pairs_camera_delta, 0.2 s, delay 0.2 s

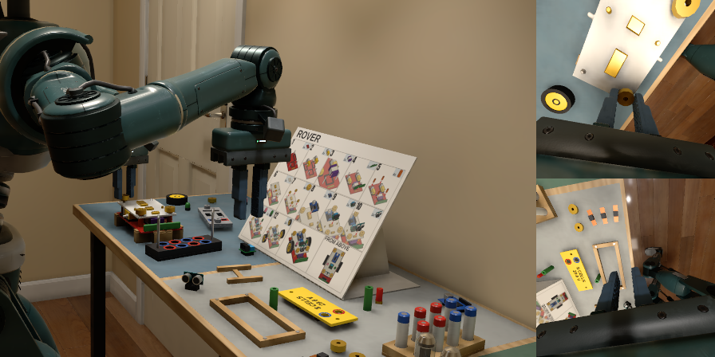R -29 46 1011, -5 98 21, -82 7 -56, 19. L -352 36 1670, -5 98 20, -69 11 -71, 24. Base. Camera 471, 5 -98 -20

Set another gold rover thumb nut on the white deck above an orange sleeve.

L: position x=+0 y=+2 z=+1 rotation rx=-0.5 ry=+11.7 rz=+2.3 grip=-24 | base forward=+0 left=+0 turn_left=+0.0
